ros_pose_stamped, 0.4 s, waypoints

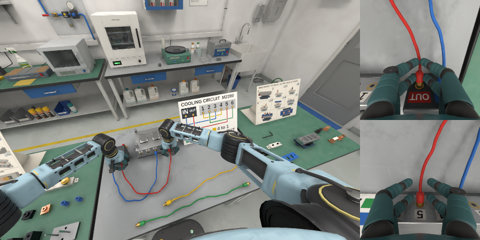R 509 -65 56, 0 0 -100, -6 100 0, 27, tips 18 -22 131, 19 22 131, -19 22 131, -19 -22 131. L 499 216 56, -1 0 -100, 0 100 0, 0, tips 19 7 132, 19 -9 132, -19 -14 131, -19 12 131. Base. Camera 131 -21 715, 67 -19 -71, -27 -96 0
right_pose: {position: {x: 0.5086, y: -0.0651, z: 0.0561}, orientation: {x: 0.028, y: -1.000, z: -0.001, w: 0.001}}
right_gripper: {position: 0.0274}
right_thumb: {thumb_x: 0.0184, thumb_y: -0.0219, thumb_z: 0.1314}
right_index: {index_x: 0.0186, index_y: 0.0218, index_z: 0.1309}
right_middle: {middle_x: -0.0186, middle_y: 0.0220, middle_z: 0.1310}
right_ring: {ring_x: -0.0186, ring_y: -0.0217, ring_z: 0.1310}
left_pose: {position: {x: 0.4993, y: 0.2155, z: 0.0557}, orientation: {x: -0.001, y: -1.000, z: -0.001, w: 0.005}}
left_gripper: {position: 0.0000}
left_thumb: {thumb_x: 0.0188, thumb_y: 0.0074, thumb_z: 0.1315}
left_index: {index_x: 0.0186, index_y: -0.0088, index_z: 0.1315}
left_middle: {middle_x: -0.0186, middle_y: -0.0138, middle_z: 0.1307}
left_ring: {ring_x: -0.0186, ring_y: 0.0121, ring_z: 0.1309}
base: {forward: 0.0000, left: 0.0000, turn_left: 0.000}

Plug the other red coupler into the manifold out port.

right_pose: {position: {x: 0.5093, y: -0.0649, z: 0.0557}, orientation: {x: 0.020, y: -1.000, z: -0.003, w: 0.000}}
right_gripper: {position: 0.0265}
right_thumb: {thumb_x: 0.0181, thumb_y: -0.0207, thumb_z: 0.1310}
right_index: {index_x: 0.0186, index_y: 0.0208, index_z: 0.1308}
right_middle: {middle_x: -0.0186, middle_y: 0.0211, middle_z: 0.1311}
right_ring: {ring_x: -0.0186, ring_y: -0.0214, ring_z: 0.1308}
left_pose: {position: {x: 0.5137, y: 0.2153, z: 0.0560}, orientation: {x: 0.000, y: -1.000, z: -0.001, w: 0.003}}
left_thumb: {thumb_x: 0.0186, thumb_y: -0.0206, thumb_z: 0.1132}
left_index: {index_x: 0.0186, index_y: 0.0304, index_z: 0.1019}
left_middle: {middle_x: -0.0186, middle_y: 0.0244, middle_z: 0.1049}
left_ring: {ring_x: -0.0186, ring_y: -0.0259, ring_z: 0.1041}
base: {forward: 0.0005, left: 0.0000, turn_left: -0.001}
